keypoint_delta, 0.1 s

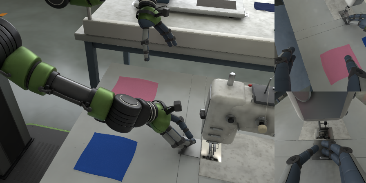R 152 587 493, 77 62 -14, -18 0 -98, 6, tips 0 -12 145, 12 11 146, -12 10 145. L 83 471 800, 36 86 -37, -66 -5 -75, 126, tips 0 75 145, 12 -74 147, -12 -74 147. Camera 611, 0 64 77, 100 -1 0

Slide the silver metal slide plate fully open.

R495505502499500505498500496t500500500i500501500m500504503 L501500500
